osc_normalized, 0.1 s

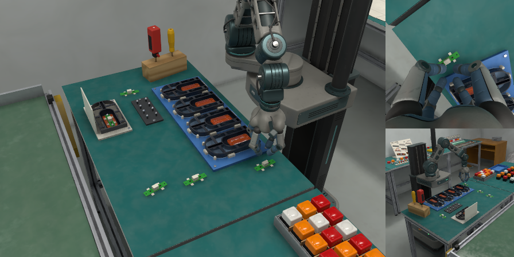R 308 236 866, 0 0 -100, 26 -97 0, 28, tips 0 -23 157, 23 0 157, 0 23 158, -23 0 158. Base. Camera 936 941 1675, -37 -69 -62, -88 47 -1

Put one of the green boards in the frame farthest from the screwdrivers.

[0.002, 0.020, -0.003, -0.007, 0.004, -0.057, 0.65, 0.000, 0.000, 0.000, 0.000, 0.000, 0.000, 0.000, 0.000, 0.000, 0.000, 0.000, 0.000, 0.000, 0.000, 0.000]
